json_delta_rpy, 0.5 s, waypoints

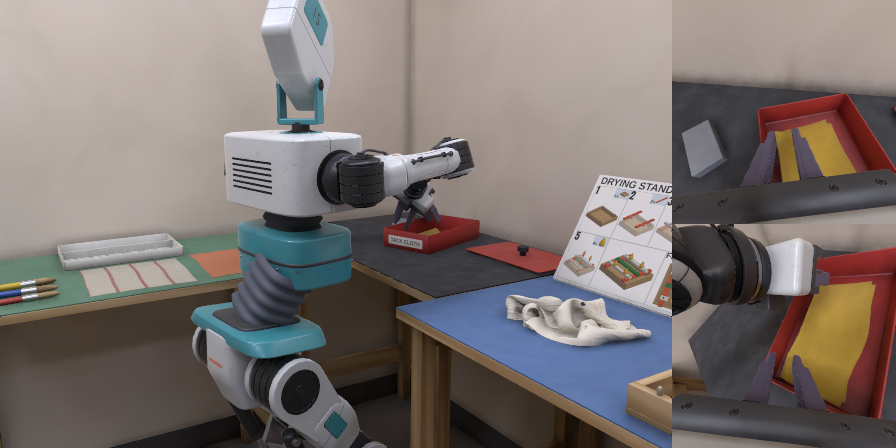R 595 200 78, 33 61 -72, 38 -78 -50, 28. L 784 242 62, 69 1 -72, 7 -100 5, 27. Base. Camera -765 -1189 484, 60 77 -21, 78 -62 -1

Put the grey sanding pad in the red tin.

{"right": {"position": {"x": -8.0, "y": -25.0, "z": 70.8}, "grip": 0.25}, "left": {"position": {"x": -18.2, "y": -8.5, "z": 72.6}, "rotation": {"roll": 0.1, "pitch": 0.0, "yaw": 0.0}, "grip": 0.25}}
